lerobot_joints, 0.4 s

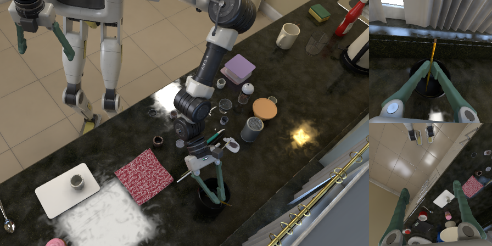R joints 165 -3 -106 97 -62 46 -165, 431 43 333, 0 0 -100, 0 100 0, 124. L joints -42 135 26 92 -30 -43 -14, 729 607 102, 69 49 -53, 58 -82 0, 3. Torso joints 484. Camera 1054 414 1065, -52 6 -85, -8 99 12
{"right_j1.pos": 164.6, "right_j2.pos": -3.4, "right_j3.pos": -106.4, "right_j4.pos": 96.9, "right_j5.pos": -62.4, "right_j6.pos": 46.4, "right_j7.pos": -165.1, "right_grip.pos": 100, "left_j1.pos": -42.1, "left_j2.pos": 135.4, "left_j3.pos": 25.7, "left_j4.pos": 92.0, "left_j5.pos": -30.3, "left_j6.pos": -42.6, "left_j7.pos": -13.5, "left_grip.pos": 2, "t1.pos": 484.1}

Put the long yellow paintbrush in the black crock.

{"right_j1.pos": 164.5, "right_j2.pos": -3.5, "right_j3.pos": -106.5, "right_j4.pos": 96.8, "right_j5.pos": -62.4, "right_j6.pos": 46.5, "right_j7.pos": -165.1, "right_grip.pos": 100, "left_j1.pos": -41.7, "left_j2.pos": 135.1, "left_j3.pos": 25.2, "left_j4.pos": 92.3, "left_j5.pos": -29.3, "left_j6.pos": -42.4, "left_j7.pos": -14.4, "left_grip.pos": 10, "t1.pos": 484.2}
